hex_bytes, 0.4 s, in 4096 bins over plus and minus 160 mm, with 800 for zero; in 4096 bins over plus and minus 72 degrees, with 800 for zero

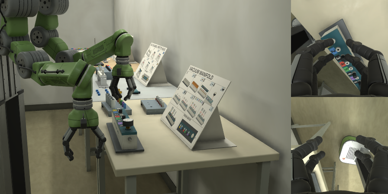R -192 449 1102, 0 100 0, -98 0 -20, 68, tips 18 -42 146, 18 42 146, -18 42 146, -18 -42 147. L -100 389 1625, 0 100 0, 94 0 -33, 24, tips 18 20 147, 18 -20 147, -18 -20 146, -18 20 146. Base. Camera 1384, 0 23 97, 100 0 0

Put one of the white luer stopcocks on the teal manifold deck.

7FC7FB7FF800800800757800800800800800800800800800800800800BB88D484E7FD7FB4D9D02800800800800800800800800800800800800800800800
